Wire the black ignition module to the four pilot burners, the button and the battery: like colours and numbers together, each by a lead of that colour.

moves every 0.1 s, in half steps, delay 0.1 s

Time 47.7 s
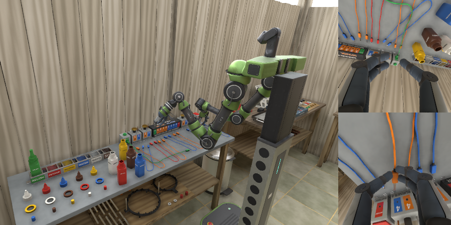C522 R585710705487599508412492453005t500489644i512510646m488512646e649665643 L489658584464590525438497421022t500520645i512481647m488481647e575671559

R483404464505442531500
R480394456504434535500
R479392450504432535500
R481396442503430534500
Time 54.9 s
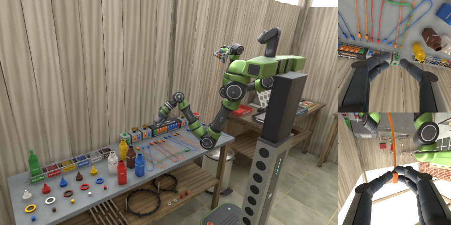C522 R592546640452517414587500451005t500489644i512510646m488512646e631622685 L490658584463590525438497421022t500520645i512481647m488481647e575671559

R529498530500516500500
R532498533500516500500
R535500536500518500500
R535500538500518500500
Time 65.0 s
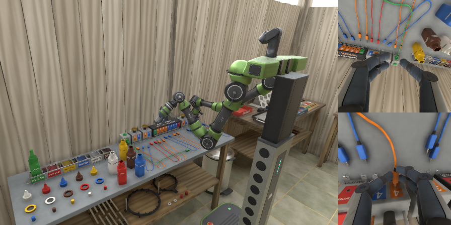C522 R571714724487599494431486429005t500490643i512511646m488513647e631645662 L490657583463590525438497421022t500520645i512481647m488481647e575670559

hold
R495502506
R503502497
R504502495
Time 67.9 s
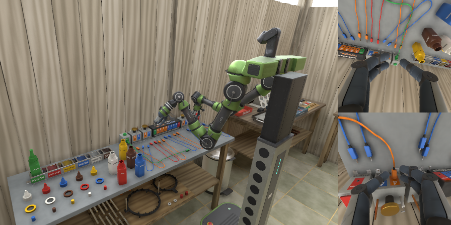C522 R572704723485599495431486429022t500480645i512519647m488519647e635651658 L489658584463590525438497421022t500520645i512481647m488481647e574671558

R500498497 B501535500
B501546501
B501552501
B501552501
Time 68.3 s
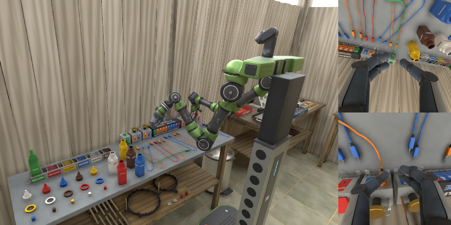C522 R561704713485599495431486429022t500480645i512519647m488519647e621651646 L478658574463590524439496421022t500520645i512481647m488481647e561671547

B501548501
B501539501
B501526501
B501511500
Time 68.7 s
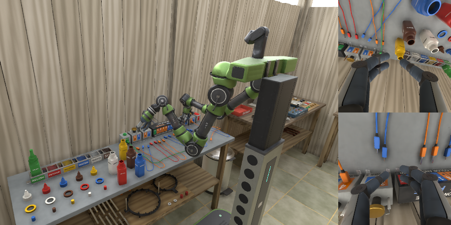C522 R544704700486599495431487429022t500480645i512519647m488519647e608651636 L462658560464590525439497421022t500520645i512481647m488481647e547671536

hold
hold
hold
hold
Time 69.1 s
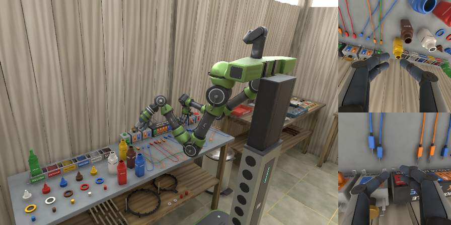C522 R545704700485599495431486429022t500480645i512519647m488519647e608651636 L462657562463590524439496421022t500520645i512481647m488481647e547671536

hold
hold
hold
hold
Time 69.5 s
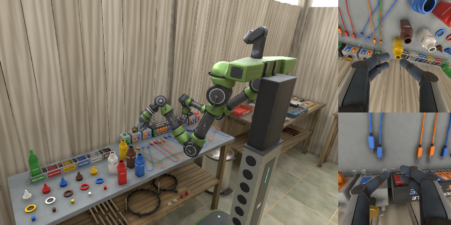C522 R544704699485599495431486429022t500480645i512519647m488519647e607651635 L461658560463590525439497421022t500520645i512481647m488481647e547671535

hold
R520498496503508500500
R535500490505516497500
R551500486508524494500
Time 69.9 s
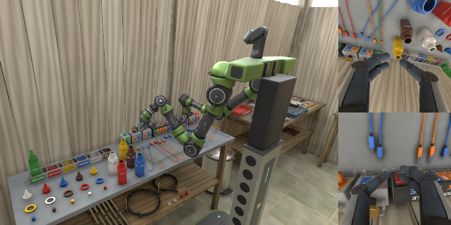C522 R545704699485599496429487431022t500480645i512519647m488519647e609653634 L461658561463590525439497421022t500520645i512481647m488481647e547671536

R558500485509528492500
R554500486508526494500
R543502490505520494500
R525500495503512497500
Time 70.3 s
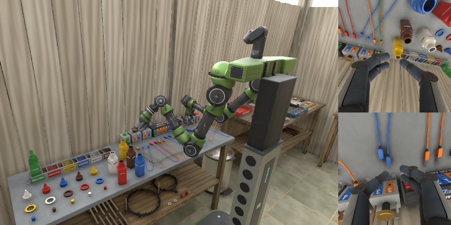C522 R554704697489599503419493442022t500480645i512519647m488519647e613657631 L461658560463590525439497421022t500520645i512481647m488481647e547671536

R513500498
hold
hold
hold
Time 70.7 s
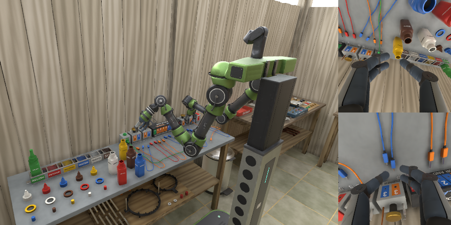C522 R557705697490599504417494445022t500480645i512519647m488519647e614658630 L461658561463590525439497421022t500520645i512481647m488481647e547671536

hold
hold
R501498498
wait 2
R503514500
R504532501498500499500
R504552501
R506560502
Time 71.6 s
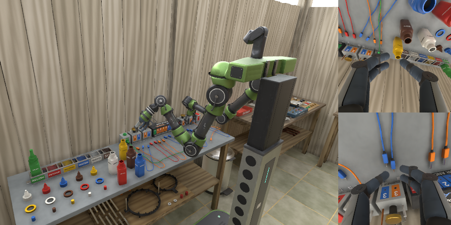C522 R557708697491600504417494445022t500480645i512519647m488519647e614658630 L461658561463590525439497421022t500520645i512481647m488481647e547671536

R504560501
R504554501
R503544500
R503534500
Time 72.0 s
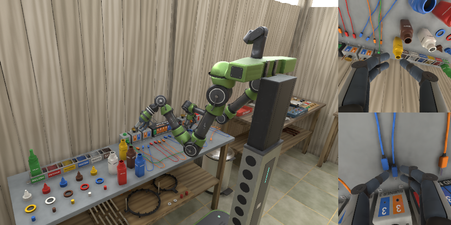C522 R557718698491600504417495445021t500481645i512519647m488519647e614657631 L461658561463590525439497421022t500520645i512481647m488481647e547670536

hold
R500530497
Rt500496503
hold
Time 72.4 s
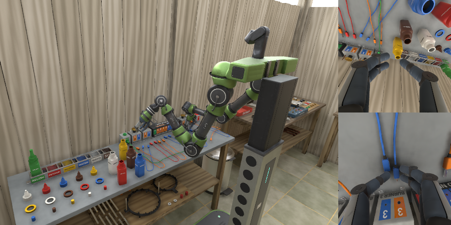C522 R557718698492600505416496445019t500483643i512519647m488519647e613657631 L462658560463590525439497421022t500520645i512481647m488481647e547670536

Rt500495504
R500524494t500494505
R500506494
R501484496t500493505
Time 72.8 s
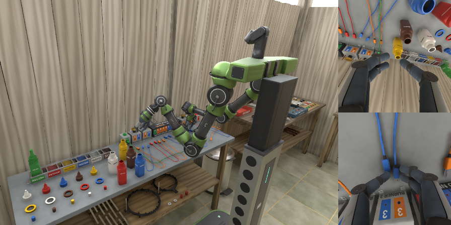C522 R557718698492600505416496445020t500481645i512519647m488519647e613657631 L462658560463590525439497421022t500520645i512481647m488481647e547670536

R501456498
R503430500
R503422497t500501499
R505438494502502501500t500503497
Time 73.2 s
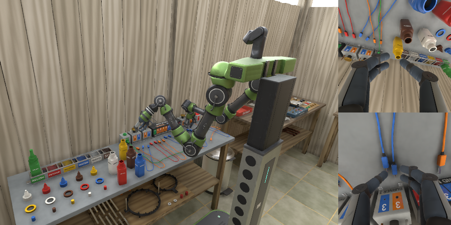C522 R556711698491600504417495445026t500476649i512519647m488519647e614658631 L461658561464590524439497421022t500520645i512481647m488481647e547671536

R502464494t500503497
R501484498t500502498
hold
hold
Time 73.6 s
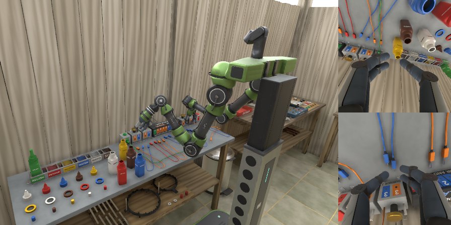C522 R557704697491600504416495446022t500480645i512519647m488519647e614658631 L461658560463590525439497421022t500520645i512481647m488481647e547671536

hold
R503514500
R503532500
R502552501
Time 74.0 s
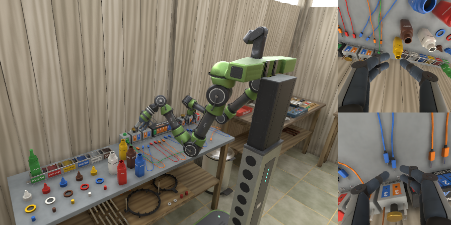C522 R557706697491600504416495446022t500480645i512519647m488519647e614658631 L461658561463590525439497421022t500520645i512481647m488481647e547671536

R500560503
R502560501
R503554500499500502500
R503544500
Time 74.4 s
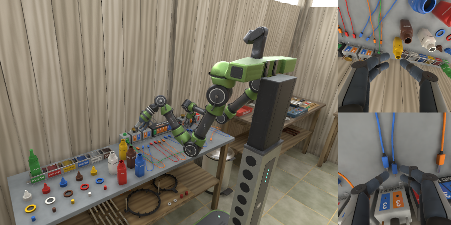C522 R557716698491600504416495446022t500480645i512519647m488519647e614657631 L461658561463590525439497421022t500520645i512481647m488481647e547671536

R503534500
R504530495t500499501
Rt500498502
Rt500496503
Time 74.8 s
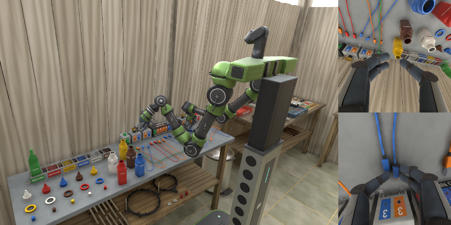C522 R557718698492600505416496446019t500483643i512519647m488519647e613657631 L462658560463590525439497421022t500520645i512481647m488481647e547670536

Rt500496504
Rt500495504
hold
Rt500494504
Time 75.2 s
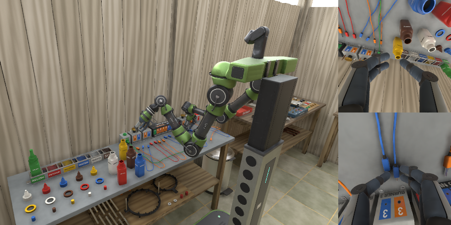C522 R557718698492600505416496446019t500482644i512519647m488519647e613656632 L462658560463590525439497421022t500520645i512481647m488481647e547670536

Rt500494504
R504530493t500493504
Rt500493504
R506530490t500493504
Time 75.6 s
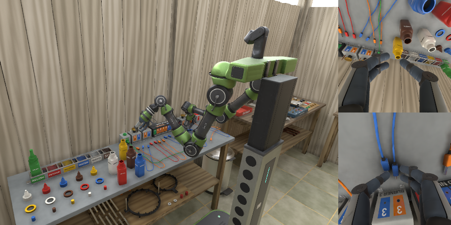C522 R556718699492599506416496446020t500482645i512519647m488519647e613656632 L461658560463590525439497421022t500520645i512481647m488481647e547670536

hold
R506522490t500492504
R506504490
R508478491
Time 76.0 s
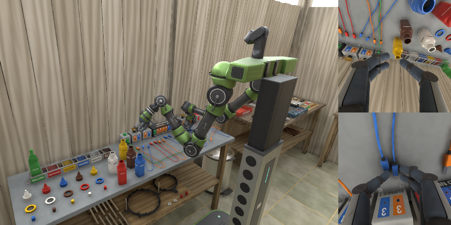C522 R556718699492599506416496445021t500481646i512519647m488519647e613657631 L461658560463590525439497421022t500520645i512481647m488481647e547671536

R508450494496500502500
R505426497t500496501
R501426498500498503500t500504498
R500446497502498501500t500505497
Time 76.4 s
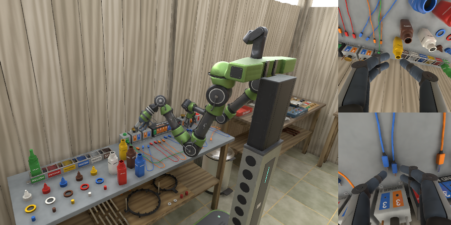C522 R557709698491600504416495446027t500474649i512519647m488519647e614658631 L461658561463590525439497421022t500520645i512481647m488481647e547671536

R498472499t500505497
hold
hold
hold
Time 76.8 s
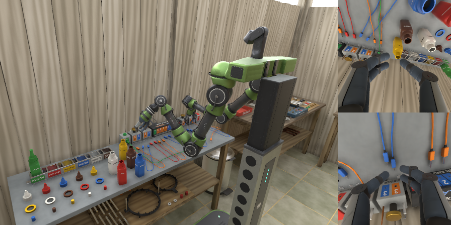C522 R556705698491599504417495445022t500480646i512519647m488519647e613657631 L461658561463590525439497421022t500520645i512481647m488481647e547671536

hold
R502516501500502500500
R502534504
R502552504498502499500
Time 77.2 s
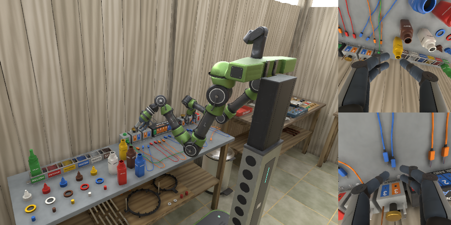C522 R556706698491599504417495445022t500480645i512519647m488519647e613657631 L461658561463590525439497421022t500520645i512481647m488481647e547671536

R503558503
R502558501
R503554500
R507546495
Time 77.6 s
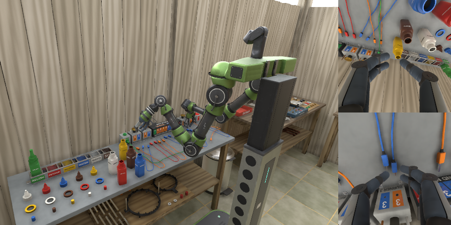C522 R556717699492600504416495446022t500480645i512519647m488519647e613656632 L461658561463590525439497421022t500520645i512481647m488481647e547671536

R508534491
R508520491
hold
hold
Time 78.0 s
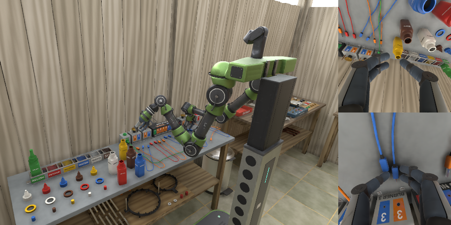C522 R556720698492600505416495446020t500481645i512519647m488519647e613657631 L461658560463590525439497421022t500520645i512481647m488481647e547670536

Rt500498501
R501504498
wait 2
R503504500499500502500t500502501i500496500m500496500
Rt500504501i500495500m500495500
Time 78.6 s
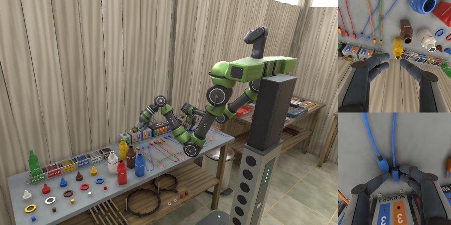C522 R557721698492600504416496446021t500481645i512519647m488519647e613657631 L461658560463590525439497421022t500520645i512481647m488481647e547670536

Ri500495500m500495500
Rt500505500i500495500m500495500
Rt500506500i500495500m500495500
Ri500495500m500495500
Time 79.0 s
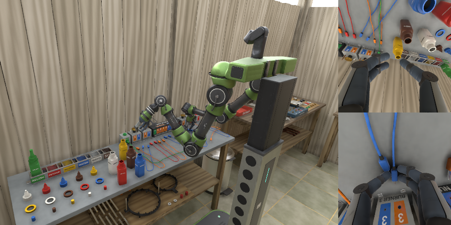C522 R557721698492600504416495446012t500484646i512514647m488513647e613657631 L461658561463590525439497421022t500520645i512481647m488481647e547670536

Rt500505498i500496498m500496498
Rt500515493i500489495m500489495
Rt500524487i500482491m500482491
Rt500526485i500480490m500480490
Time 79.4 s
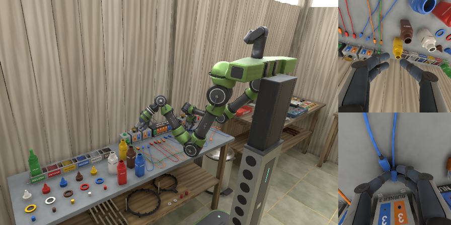C522 R557721698492600504416495446008t500486645i512512646m488511646e613657631 L461658561463590525439497421022t500520645i512481647m488481647e547671536

R501500496t500525486
R502490494t500524487m500480490
R505476491
R509458487t500522489i500481491m500482491
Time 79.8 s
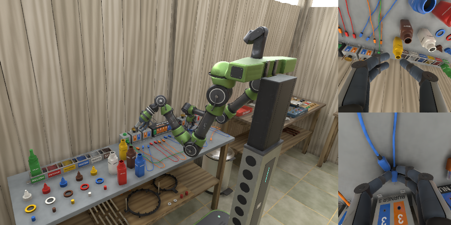C522 R557721697491600504416495446007t500487644i512512646m488511646e614658631 L461658561463590525439497421022t500520645i512481647m488481647e547671536

R512450484t500516493i500486494m500486494
R512454484
R510466488i500485494
R507480492
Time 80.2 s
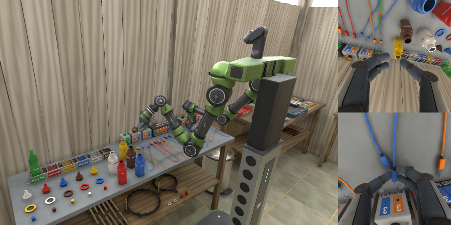C522 R558713695491600504416495446008t500487644i512512646m488511646e616660628 L461658560463590525439497421022t500520645i512481647m488481647e547671536

hold
hold
hold
hold
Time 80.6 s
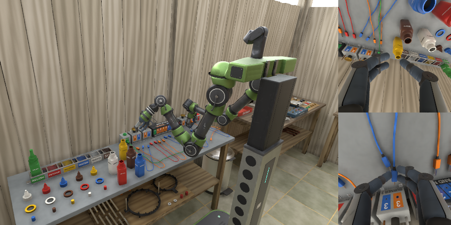C522 R559712694491600504416495446008t500487644i512512646m488511646e616660628 L461658561463590525439497421022t500520645i512481647m488481647e547671536

R493484496
R477470493
R452462485497492503500
R430468479495484506500
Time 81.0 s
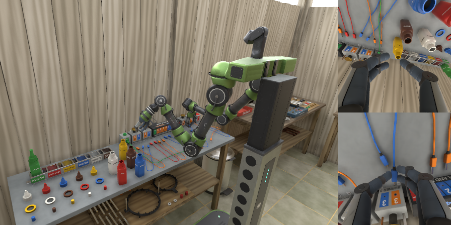C522 R555708693491600503417494445008t500487644i512512646m488511646e614658629 L461658561463590525439497421022t500520645i512481647m488481647e547671536

R413480475494474510500
R408494478494472510500
R424516487495476509500
R446532501495484506500t500518492i500484493m500484493
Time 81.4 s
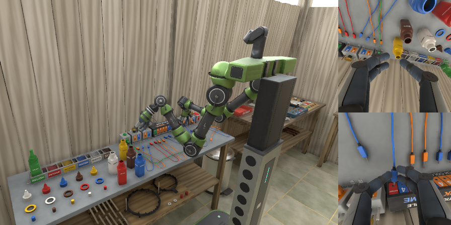C522 R539707690486599498427488433008t500487644i512512646m488511646e606653630 L461658561463590525439497421022t500520645i512481647m488481647e547671536

R468540509t500520490i500482491m500482491
R484534512t500523488i500480490m500480490
R495520509t500524488i500479490
Rt500519492i500483493m500484493
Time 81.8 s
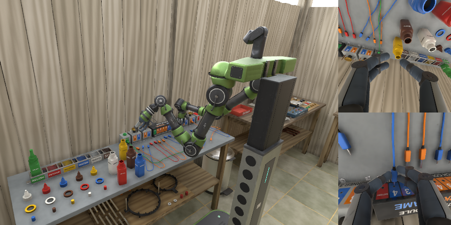C522 R535713691485599495429486431007t500487644i512512646m488511646e602649633 L461658561463590525439497421022t500520645i512481647m488481647e547671536

R503500500t500516493i500485493m500485493
R504500498502500501500
hold
hold
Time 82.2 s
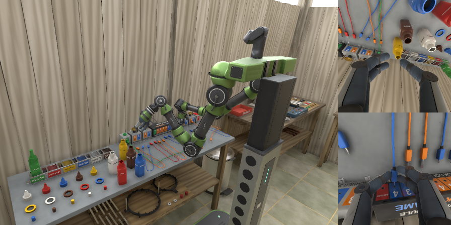C522 R535713691484599496429486431008t500486645i512512646m488511646e603649633 L461658561463590525439497421022t500520645i512481647m488481647e547671535

hold
R496498505
R491498511498500499500
R488498516
R487498518
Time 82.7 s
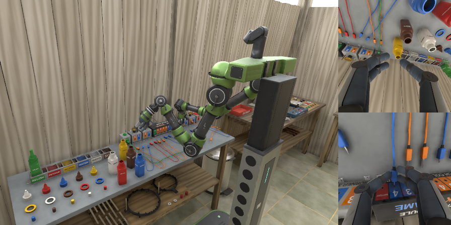C522 R534713692485599496429486431008t500486645i512512646m488511646e600646634 L461658561463590525439497421022t500520645i512481647m488481647e547671536

R487498518
R484498521t500518492i500484493
R484498521t500520490i500482492m500483492
R483496522t500523489i500480491m500481491
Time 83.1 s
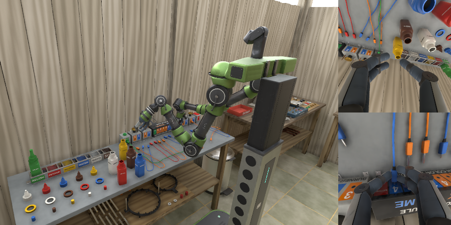C522 R531713695485599495429486431008t500486644i512512646m488511646e597641637 L462658560463590525439497421022t500520645i512481647m488481647e547671536

R486498519t500524488i500479490m500480490
R491498513t500525487i500480491
R499498504
R507498495
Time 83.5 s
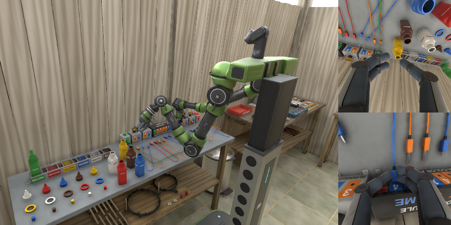C522 R531713696486599495429486431007t500487644i512512646m488511646e595639639 L462658560463590525439497421022t500520645i512481647m488481647e547670536

R508498494
hold
hold
hold
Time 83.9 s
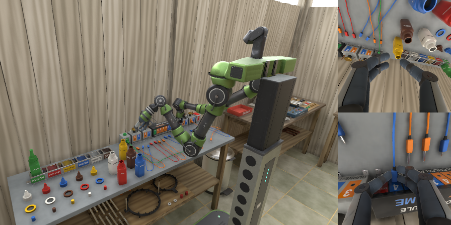C522 R531713696485599495429486431007t500487644i512512646m488511646e598643637 L461658561463590524439497421022t500520645i512481647m488481647e547671536

Rt500522489i500482492m500482492
Rt500515493i500488495m500488495
Rt500505498i500496498m500496498
Rt500499500i500501500m500501500
Rt500498500i500502500m500502500
Rt500497500i500503500m500503500
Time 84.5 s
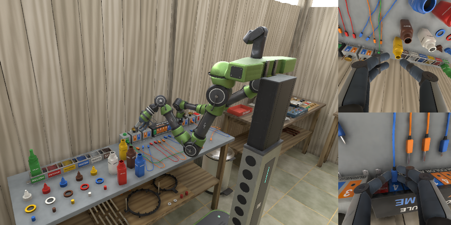C522 R531713696485599496429486431011t500485645i512514646m488513646e598643637 L461658561463590525439497421022t500520645i512481647m488481647e547671536

Rt500497500i500503500m500503500
hold
Ri500503500m500504500
R503494500t500499501
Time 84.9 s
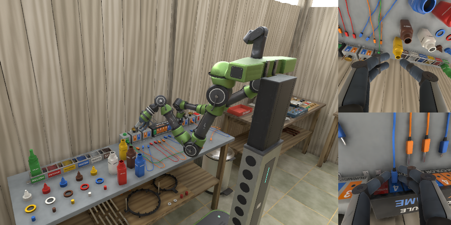C522 R532713695485599495429486431017t500482645i512517646m488516647e598643636 L461658561463590525439497421022t500520645i512481647m488481647e547671535

R508478497t500498501i500502500
R519460493
R546450487503498500500m500501500
R575454483504496498500
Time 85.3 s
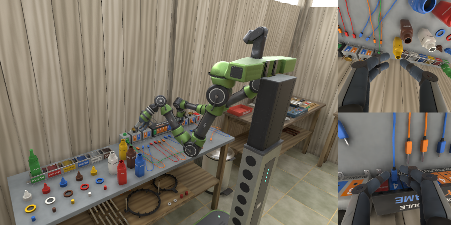C522 R533709695485599496429486431021t500480646i512519647m488518646e601647634 L461658561463590525439497421022t500520645i512481647m488481647e547671535

R604470487505492497500
R623486493507490495500
R626498498508490494500
R616500500508492494500
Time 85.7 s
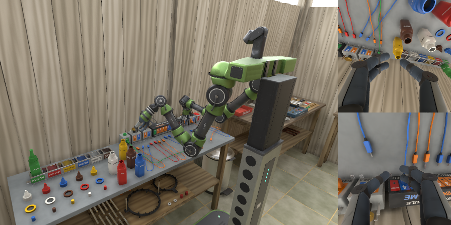C522 R550704693487599499432490427021t500480646i512519647m488519647e616660627 L461658560463590525439497421022t500520645i512481647m488481647e547671535

R589500501505494494500
R564500500504496495500
R534500500
hold
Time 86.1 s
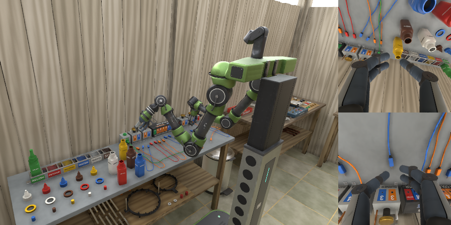C522 R566705693490599502435495425021t500480646i512519647m488519647e624665623 L461658561463590525439497421022t500520645i512481647m488481647e547671536

hold
hold
R504516498500498500500
R508532499
R511552499498496499500
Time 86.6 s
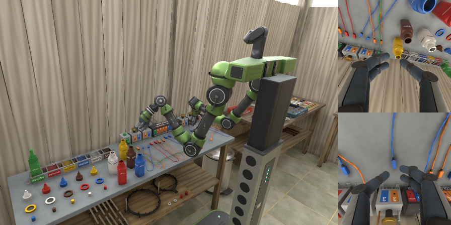C522 R566706693490599502435495424021t500480646i512519647m488519647e625666623 L461658561463590525439497421022t500520645i512481647m488481647e547671536

R510558501
R507560501
R504554501
R503544500
